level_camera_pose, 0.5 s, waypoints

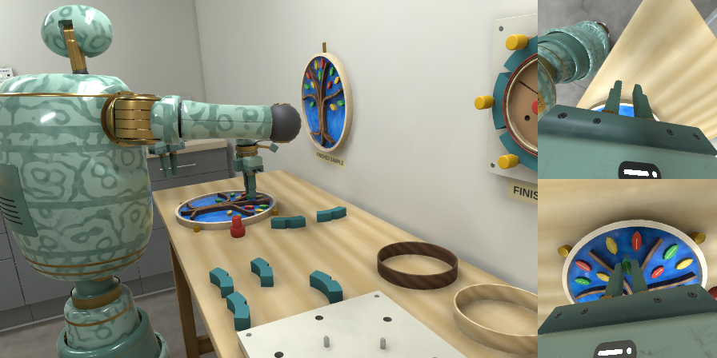R -86 374 1240, -1 100 0, 48 0 -88, 15. L -354 316 1350, 0 100 1, 70 0 71, 21. Base. Camera 416, -2 26 97, 100 8 0
R479593560499600500548500412015 L412579587500600501570500571021 B500500500

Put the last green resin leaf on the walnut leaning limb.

R479597560499600500548500412000
